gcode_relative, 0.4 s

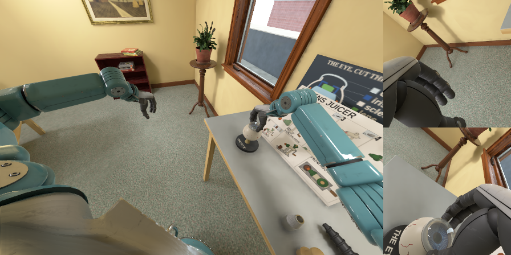R 647 -24 139, 0 0 -100, 88 48 0, 46, tips 15 16 124, 21 77 125, 4 76 125. L 459 431 173, 0 1 -100, -98 -19 -1, 32, tips 15 -23 125, 21 -70 125, 4 -70 125. Base. Camera 126 38 544, 63 33 -70, 46 -89 0

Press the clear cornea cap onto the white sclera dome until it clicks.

T1 G91 G1 X-0.1 Y0.3 Z-12.7 A-0.3 B0.6 C0.1 S31.0
T1 M100 (index) 0.6 -1.8 0.0
